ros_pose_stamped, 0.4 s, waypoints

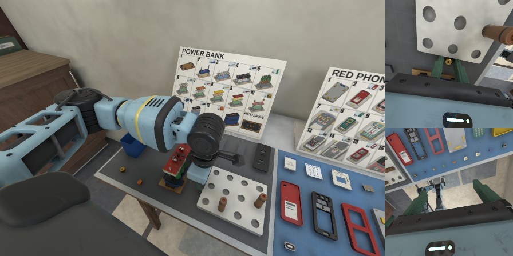R 371 -313 229, 0 0 -100, 0 -100 0, 110. L 427 126 18, 0 1 -100, -100 -7 0, 26. Base. Head 28 43. Camera 203 39 465, 64 34 -68, 47 -88 0
right_pose: {position: {x: 0.3712, y: -0.3128, z: 0.2289}, orientation: {x: -1.000, y: 0.001, z: 0.000, w: 0.001}}
right_gripper: {position: 0.1100}
left_pose: {position: {x: 0.4274, y: 0.1264, z: 0.0177}, orientation: {x: -0.732, y: 0.681, z: 0.005, w: 0.005}}
left_gripper: {position: 0.0260}
base: {forward: 0.0000, left: 0.0000, turn_left: 0.000}
head: {pan: 0.490, tilt: 0.752}

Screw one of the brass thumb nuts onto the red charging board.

right_pose: {position: {x: 0.3711, y: -0.3128, z: 0.2285}, orientation: {x: -1.000, y: 0.001, z: 0.001, w: 0.001}}
left_pose: {position: {x: 0.4273, y: 0.1263, z: 0.0163}, orientation: {x: -0.729, y: 0.684, z: 0.004, w: 0.005}}
left_gripper: {position: 0.0080}
base: {forward: 0.0000, left: -0.0002, turn_left: 0.000}
